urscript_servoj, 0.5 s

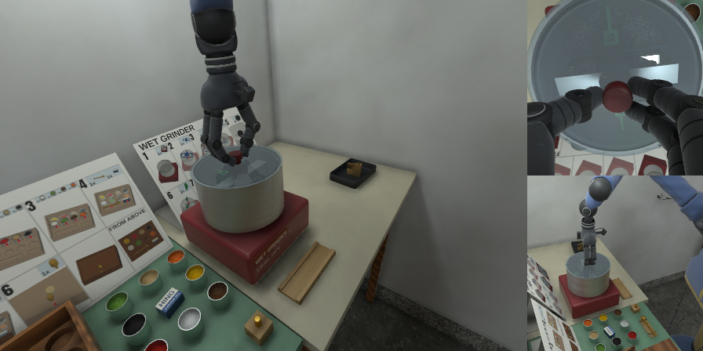R joints 131 28 -121 109 -70 29 69, 720 -126 1066, 0 -1 -100, -14 99 -1, 23, tips 0 -23 176, 15 22 178, -15 22 177. Torso joints 604. Base. Camera 233 76 1303, 75 -42 -51, -53 -84 -9
servoj([2.2786, 0.4909, -2.1101, 1.9002, -1.2168, 0.5149, 1.1961])
rq_move(217)
set_thumb([0.000, -0.023, 0.176])
set_index([0.015, 0.022, 0.178])
set_middle([-0.015, 0.022, 0.177])
set_torso([0.604])
set_base([0.000, 0.000, 0.0000])

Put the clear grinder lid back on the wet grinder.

rq_move(187)
set_thumb([0.000, -0.032, 0.176])
set_index([0.015, 0.032, 0.178])
set_middle([-0.015, 0.032, 0.177])
set_base([0.000, 0.000, 0.0001])
